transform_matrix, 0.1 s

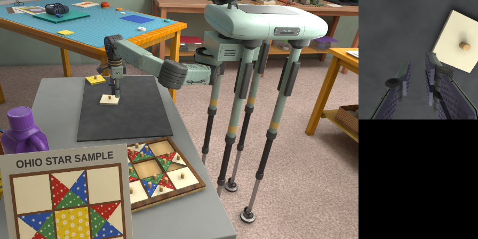R 659 -52 93, 0 0 -100, 17 -99 0, 19. Base. Camera 716 1226 750, -24 -81 -53, -97 24 7
matrix: 0.985 0.172 0.000 0.659 0.172 -0.985 -0.001 -0.052 0.000 0.001 -1.000 0.093; gripper: 0.019
base: 0.000 0.000 0.000

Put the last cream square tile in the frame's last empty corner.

matrix: 0.985 0.171 -0.002 0.671 0.171 -0.985 0.003 -0.080 -0.002 -0.004 -1.000 0.088; gripper: 0.024
